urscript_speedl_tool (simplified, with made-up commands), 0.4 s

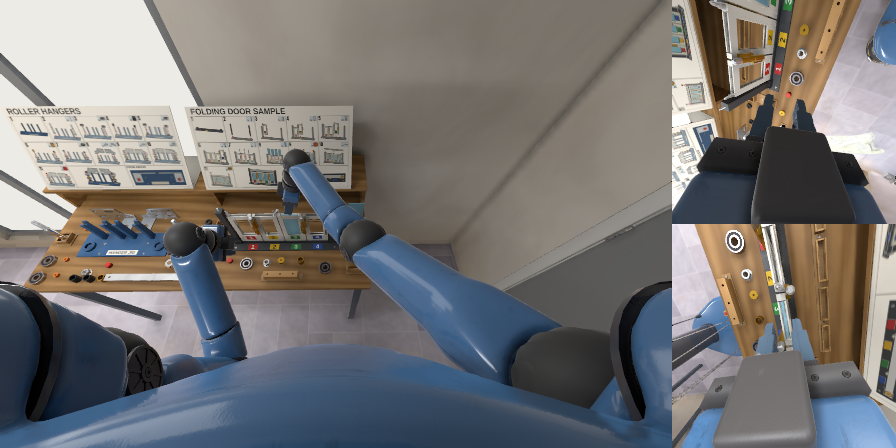R -169 702 508, -26 96 0, -1 0 100, 24. L -324 663 335, 0 92 39, 1 39 -92, 30. Base. Head 0 58. Camera 956, 0 85 53, 100 0 0

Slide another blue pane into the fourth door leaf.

right: speedl(in_tool([-0.130, -0.036, -0.105, 0.01, 0.13, 0.01]), a=5)
right: rq_move(190)
left: speedl(in_tool([0.000, 0.000, 0.000, 0.00, 0.00, 0.00]), a=5)
left: rq_move(173)
set_base([0.000, 0.000, 0.000])
set_head([0.00, 0.00])
